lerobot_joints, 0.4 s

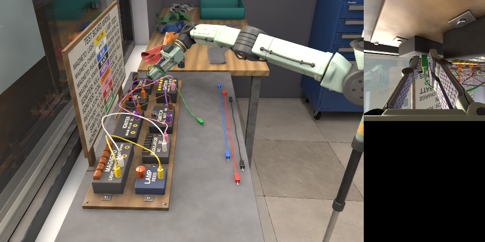R joints 30 100 123 38 114 94 75, 876 -367 63, 64 56 -53, -64 77 2, 17. Torso joints 605. Base. Camera 698 854 594, 5 -85 -52, -100 -4 -2
{"j1.pos": 29.8, "j2.pos": 99.8, "j3.pos": 123.4, "j4.pos": 38.0, "j5.pos": 113.5, "j6.pos": 94.1, "j7.pos": 75.3, "grip.pos": 14, "t1.pos": 605.2, "forward.pos": 0.0, "left.pos": 0.0, "turn_left.pos": 0.0}

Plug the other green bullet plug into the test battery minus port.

{"j1.pos": 29.7, "j2.pos": 100.0, "j3.pos": 123.2, "j4.pos": 37.9, "j5.pos": 113.4, "j6.pos": 94.1, "j7.pos": 75.6, "grip.pos": 15, "t1.pos": 605.6, "forward.pos": -0.1, "left.pos": 0.0, "turn_left.pos": 0.0}
